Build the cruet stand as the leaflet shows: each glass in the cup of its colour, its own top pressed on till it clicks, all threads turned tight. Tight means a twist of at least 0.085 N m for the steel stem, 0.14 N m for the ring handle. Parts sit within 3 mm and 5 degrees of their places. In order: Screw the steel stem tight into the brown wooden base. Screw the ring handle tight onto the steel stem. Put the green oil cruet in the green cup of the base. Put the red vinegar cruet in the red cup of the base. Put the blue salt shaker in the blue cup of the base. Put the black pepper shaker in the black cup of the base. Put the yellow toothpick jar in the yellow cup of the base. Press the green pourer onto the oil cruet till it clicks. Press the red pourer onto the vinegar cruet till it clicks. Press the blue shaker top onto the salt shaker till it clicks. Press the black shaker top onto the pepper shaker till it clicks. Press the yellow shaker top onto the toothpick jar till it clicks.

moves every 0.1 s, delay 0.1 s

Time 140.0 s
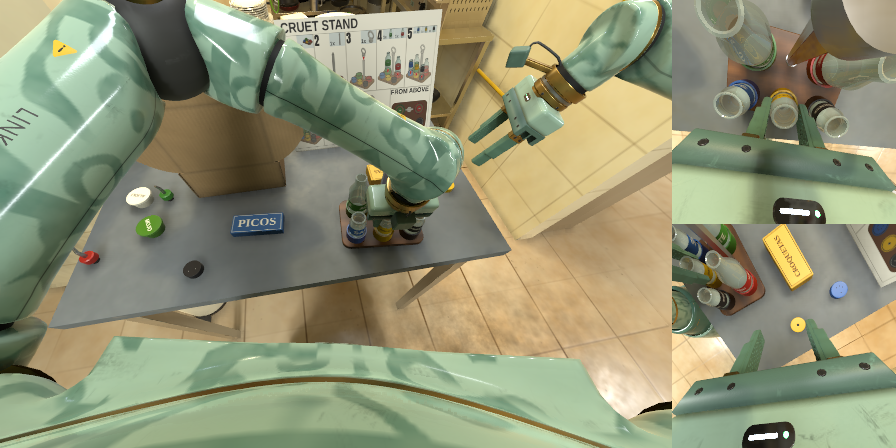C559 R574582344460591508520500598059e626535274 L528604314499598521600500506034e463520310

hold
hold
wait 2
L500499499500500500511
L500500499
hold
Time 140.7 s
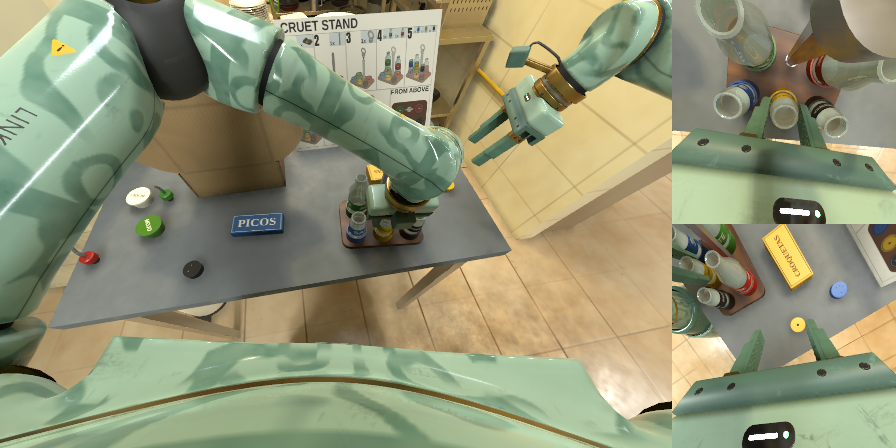C559 R574582344460591508520500598059e626534274 L529603313499598521600500506045e463520309

hold
L500497500
L500485500
L497472500
L485467501499498498500
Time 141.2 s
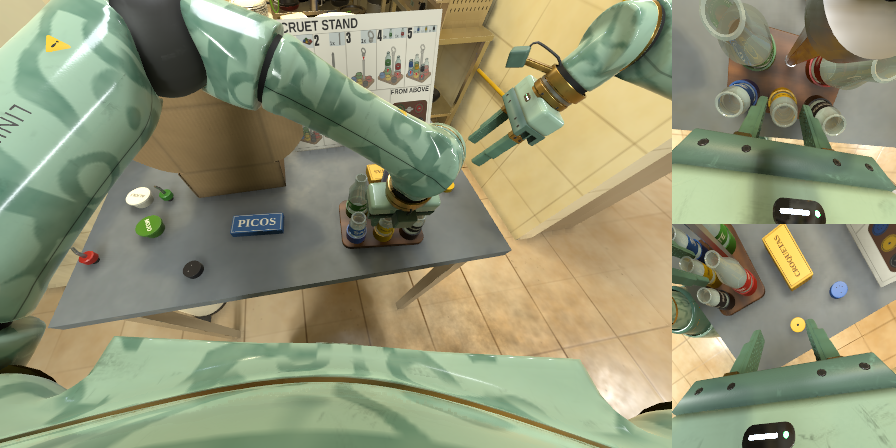C559 R574582344460591508520500598059e626534274 L529601314499598521600500506045e462518309

L471468503498495496500
L454477505497493494500
L443487506496491492500
L438492507495490491500
L437493507495490491500
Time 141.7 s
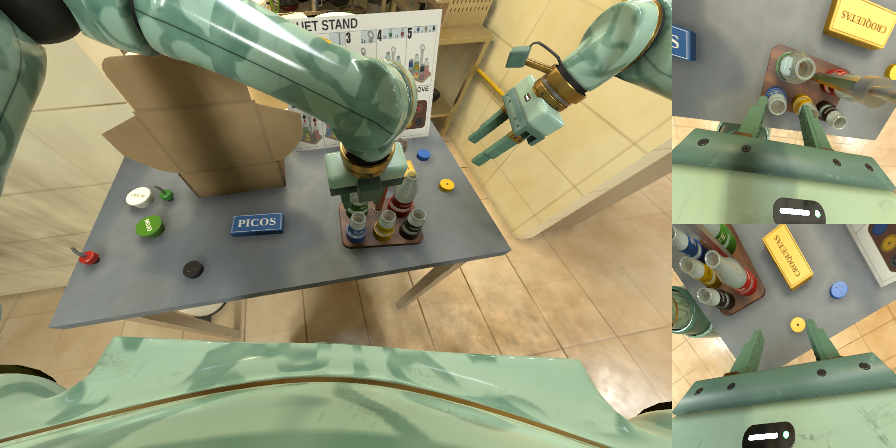C559 R574582344460591508520500598059e626535274 L510587316506598517598491516045e438508310

L437493506495491492500
L437493506496491492500
L437494505496489493500
L437494503495488493500
L437494499495488494500
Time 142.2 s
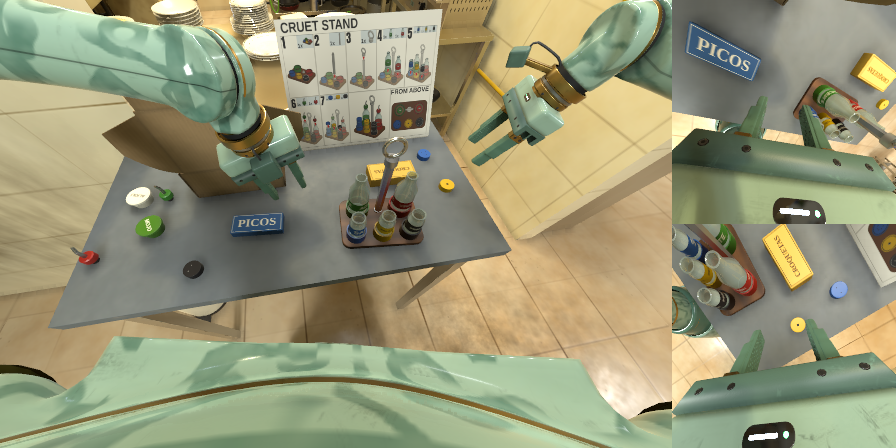C559 R574582344460591508520500598059e626535274 L476583320520597512591477535045e396514297

L436495496495487496500
L436496492494485497500
L436497489494483498500
L435497487494483499500
L436497486494483499500
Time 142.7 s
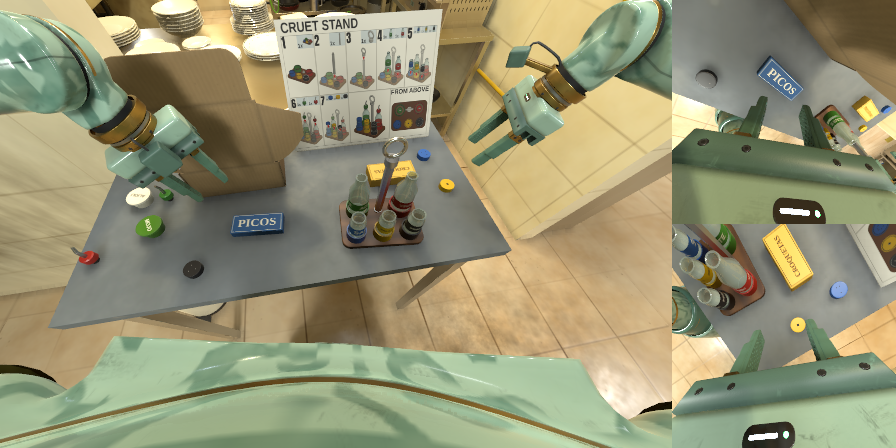C559 R574582344460591508520500598059e626535274 L438580317527596510574473562045e367526261

L436498486494483499500
L437498486494484499504
L439498489496489499500
L442500492500497499500
L456503497505510499500
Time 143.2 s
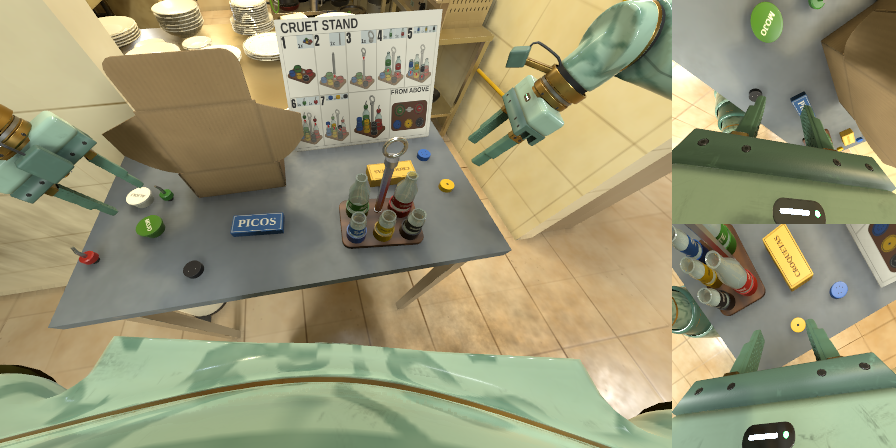C559 R574582344460591508520500598059e626535274 L404578311528595509554476580049e362538238

L473504503510521500500e501510489
L487505507513527500500e501508497
L495505509513529500500e500504499
L498504509514530500500e500501501
L499504508514530500500e500501501
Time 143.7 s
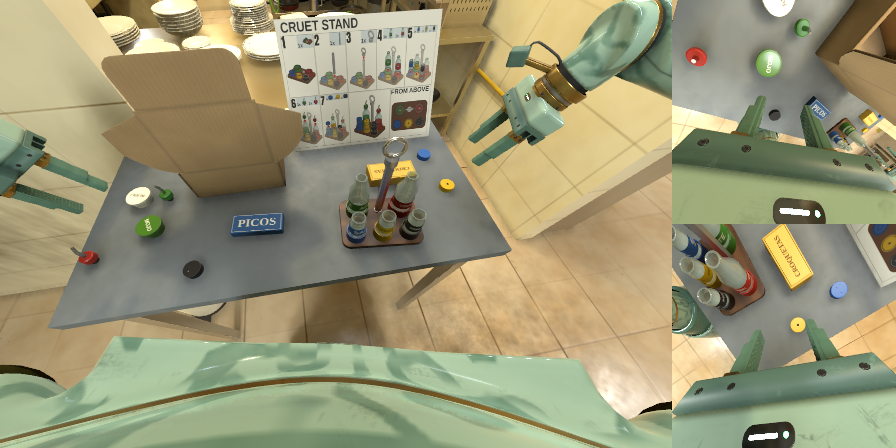C559 R574582344460591508520500598059e626534274 L393580314535593514579463549049e362541235

L499504508514530500500e500500503
L499505508514530500500e500499504
L499505508514530500500e500498506
L498504508514530499500
L498504508515530499500
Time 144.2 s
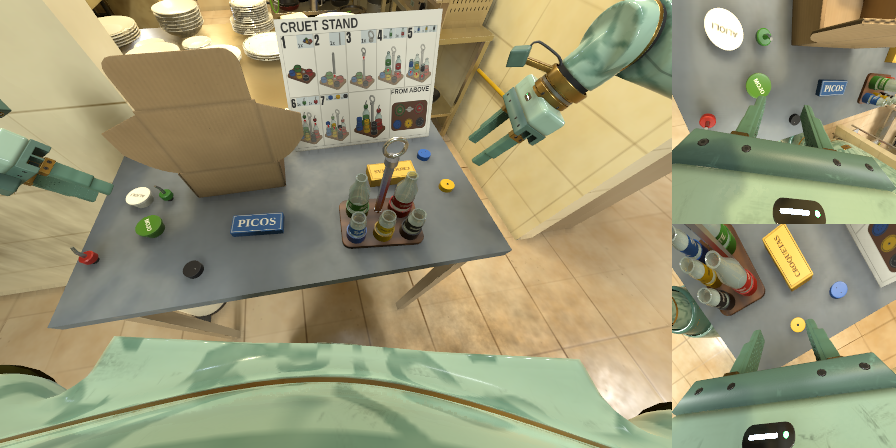C559 R574582344460591508520500598059e626534274 L393583319545588515588458481049e362540239

L499504508515530500500
L499504507514530500500
L499504507514530500500
L498504507514530499500
L498504507514530499500
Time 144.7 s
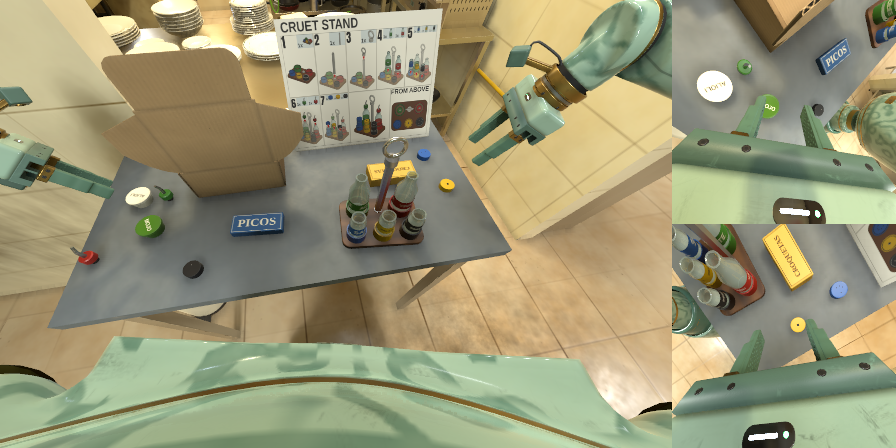C559 R574582344460591508520500598059e626534274 L392585323553584509564467430049e363536245

L498505506515530500500
L498505507515529500500
L498505508514529500500
Re500500499 L499508511513528500500e506498524
L503519521510520500500e510503532
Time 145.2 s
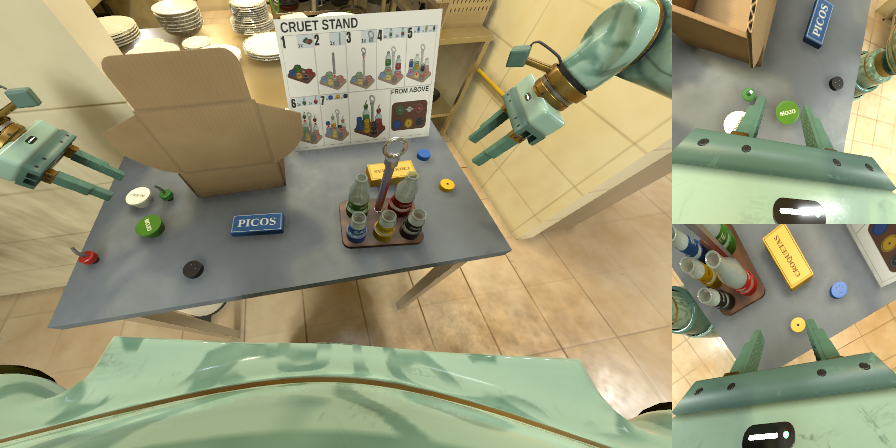C559 R574582344460591508520500598059e626534274 L391588327557582499514490401049e365532255

L506528530506512500500e515506539
L507526529e515508534
L505519520e511509522
L503509510e505507511
L501502503e501503503
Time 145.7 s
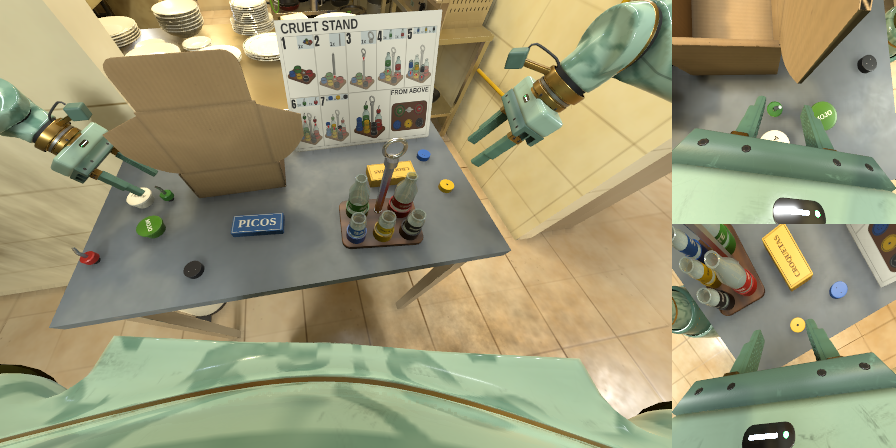C559 R574582344460591508520500598059e626535274 L394601340558582494492499400049e372536274

Le499502499
L499500500
hold
hold
hold
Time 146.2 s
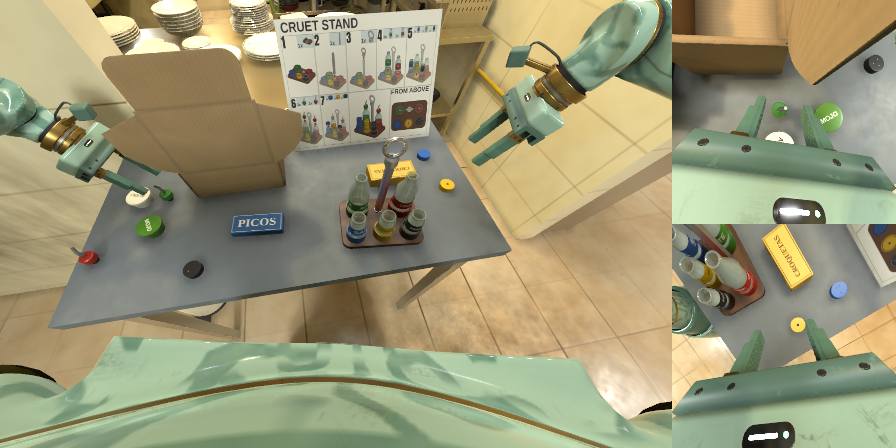C559 R574582344460591508520500598059e626535274 L394601341557582495492500400049e372536273

L500507501
L501516502501501500500e503510504
L501521502e503515504
L500522500e503515503
L499520500e503513502
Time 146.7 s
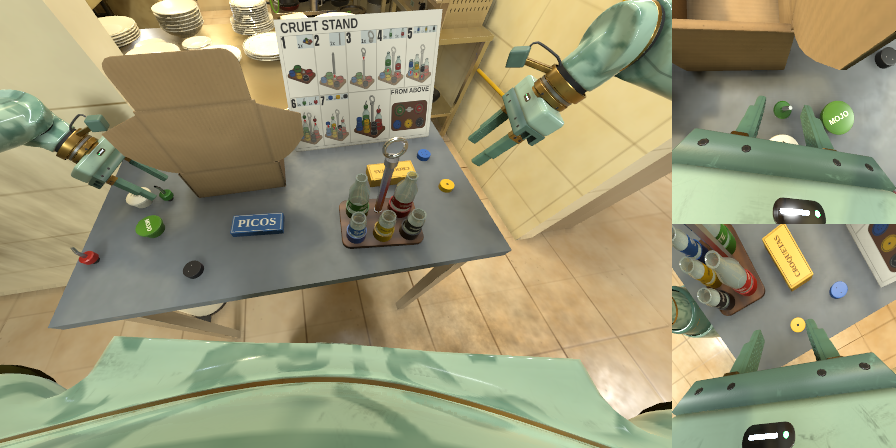C559 R574582344460591508520500598059e626534274 L394608341557582495491500400049e373540275

L500516500e503511502
L500509500e502507501
hold
hold
L500499499500500501460
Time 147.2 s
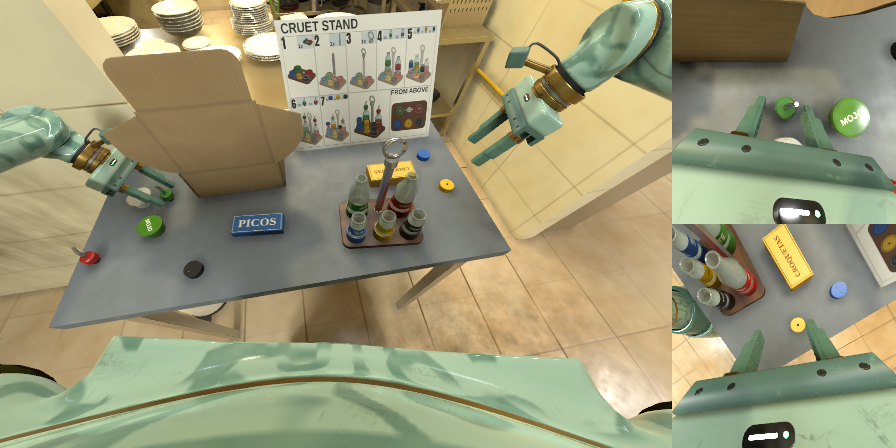C559 R574582344460591508520500598059e626535274 L394614342557582495491500400049e374545276

L500499499500500501460
L500500499500500500460
L500500500500500500490
L500500500500500500490
L500500500500500500490
hold
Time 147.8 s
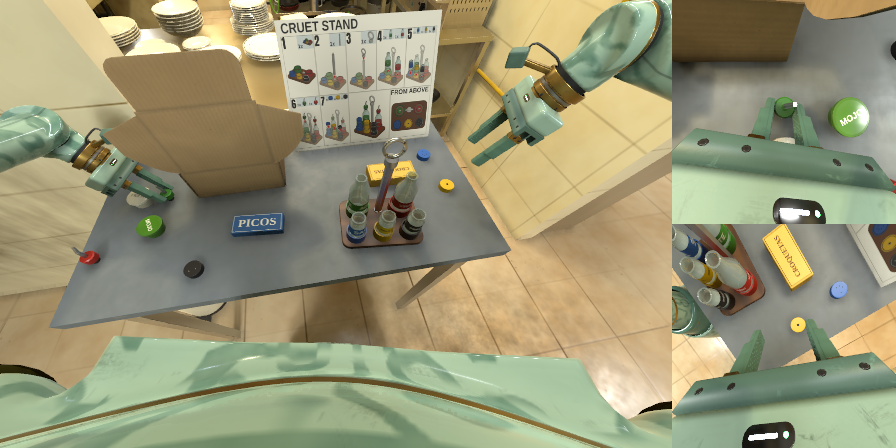C559 R574582344460591508520500598059e626535274 L394614342557582495491500400026e374545276

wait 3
L499486495
L498471490500499500500
L496459481500496500500
L496456474499491501500
L499469472499481503500
